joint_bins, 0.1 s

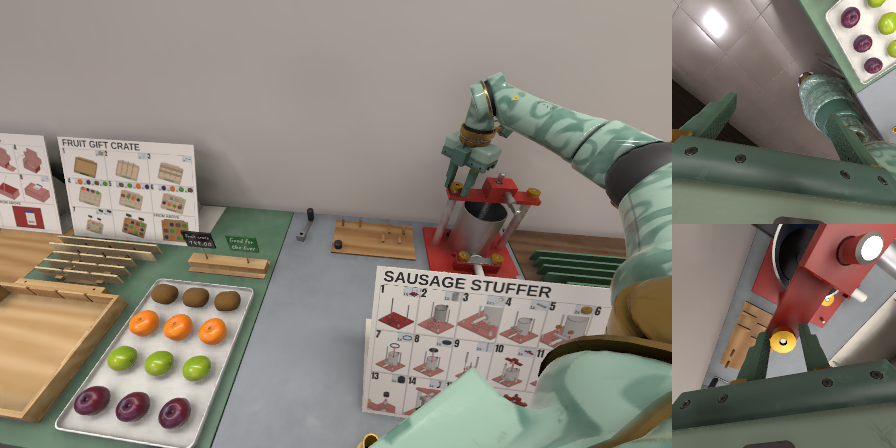R joints 72 72 -65 70 -134 113 43, 445 -575 228, -2 1 -100, -99 -10 1, 36. L joints 137 96 -112 124 152 -139 84, 301 443 342, 1 0 -100, 0 -100 0, 110. Torso joints 404. Base. Camera 116 -41 626, 63 -36 -69, -49 -87 0

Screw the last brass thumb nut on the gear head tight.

126 128 131 128 126 129 154 49 128 128 128 128 128 128 128 255 128 128 128 128
